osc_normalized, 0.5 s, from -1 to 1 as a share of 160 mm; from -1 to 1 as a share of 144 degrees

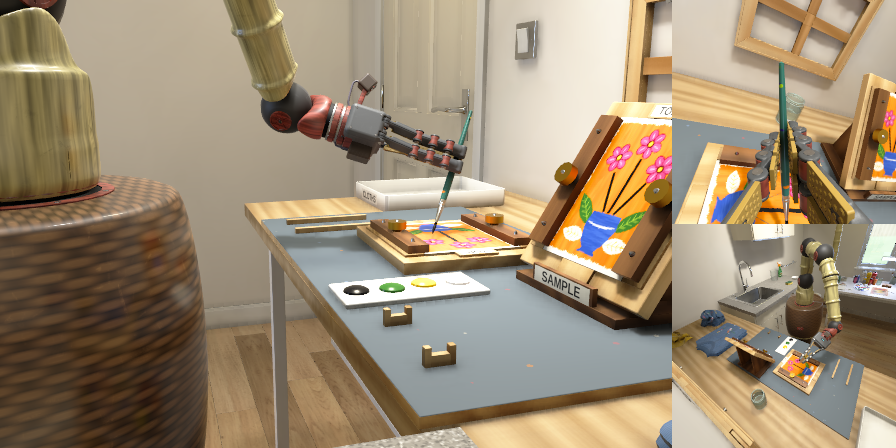R 682 99 154, 78 -54 -31, -41 -82 40, 8. Base. Camera -35 -666 270, 53 82 -21, 84 -54 -1

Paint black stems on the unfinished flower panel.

[-0.004, -0.011, -0.041, 0.000, 0.000, 0.000, 0.99, 0.000, 0.000, 0.000]
